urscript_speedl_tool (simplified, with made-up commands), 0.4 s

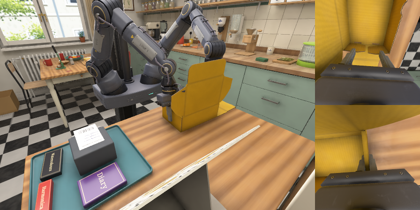R 57 384 567, 8 98 -15, -86 -1 -51, 9. L 246 335 684, 1 100 0, -51 0 86, 73. Base. Camera 419, -1 49 87, 100 2 0

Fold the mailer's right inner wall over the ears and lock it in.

right: speedl(in_tool([0.000, 0.000, 0.006, -0.01, 0.08, 0.00]), a=5)
right: rq_move(239)
left: speedl(in_tool([0.000, -0.001, 0.001, 0.00, 0.00, 0.00]), a=5)
left: rq_move(86)
set_base([0.000, 0.000, 0.000])
